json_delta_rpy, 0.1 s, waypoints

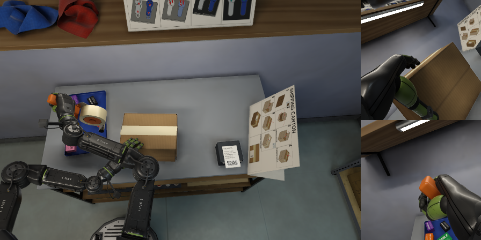R 637 128 406, 40 81 -44, 90 -26 34, 0, tips 11 53 110, 19 34 95, 6 38 67, -11 32 64, -20 30 69. L 478 -193 179, 54 -47 -70, -53 46 -71, 96, tips 17 24 117, 21 -109 122, 3 -107 121, -12 -115 116, -28 -114 95. Base. Camera 135 -388 1237, 44 -1 -90, -2 -100 1

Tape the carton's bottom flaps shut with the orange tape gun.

{"right": {"position": {"x": 8.5, "y": -5.2, "z": 29.5}, "rotation": {"roll": 8.3, "pitch": -0.3, "yaw": -0.8}, "thumb": {"thumb_x": 8.1, "thumb_y": 15.2, "thumb_z": -9.3}, "index": {"index_x": -1.0, "index_y": -5.6, "index_z": -4.9}, "middle": {"middle_x": 0.3, "middle_y": 1.3, "middle_z": -5.3}, "ring": {"ring_x": -1.2, "ring_y": 1.3, "ring_z": -5.7}, "little": {"little_x": 2.2, "little_y": -0.7, "little_z": -1.4}}, "left": {"position": {"x": -34.8, "y": 13.1, "z": 17.6}, "rotation": {"roll": 0.6, "pitch": 0.3, "yaw": 0.2}, "thumb": {"thumb_x": -2.6, "thumb_y": 5.8, "thumb_z": -4.7}, "index": {"index_x": 0.0, "index_y": -13.0, "index_z": -8.1}, "middle": {"middle_x": 0.8, "middle_y": -15.5, "middle_z": -7.4}, "ring": {"ring_x": -1.0, "ring_y": -8.9, "ring_z": -6.2}, "little": {"little_x": -0.7, "little_y": -4.3, "little_z": -4.7}}, "base": {"forward": -0.1, "left": 0.1, "turn_left": 0.0}}
